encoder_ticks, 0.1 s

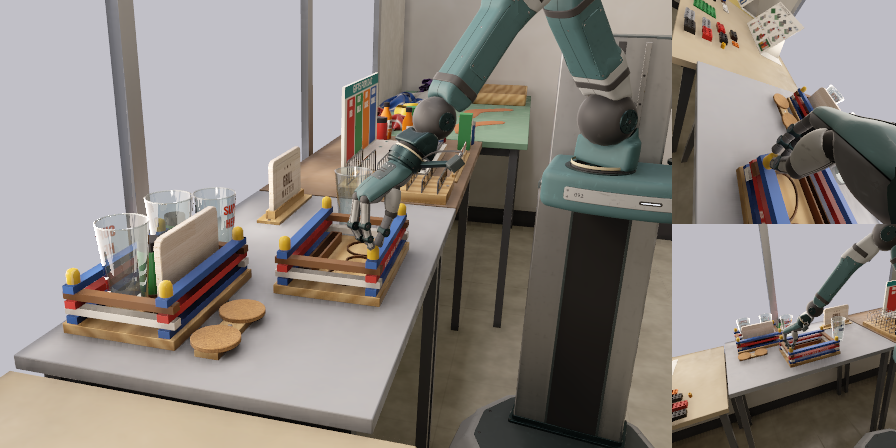R joints 37 27 115 -3 2, 518 -322 920, 6 -2 -100, 78 -62 6, 2, tips 15 38 124, 23 56 126, 6 53 122. Torso joints 608. Base. Camera 1518 76 1312, -86 -40 -32, -43 90 1
2466,2355,3359,2017,2072,2,15,38,124,23,56,126,6,53,122,608,0,0,2048

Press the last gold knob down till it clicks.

2465,2382,3358,2003,2073,5,15,37,125,23,57,126,6,58,126,607,0,0,2048
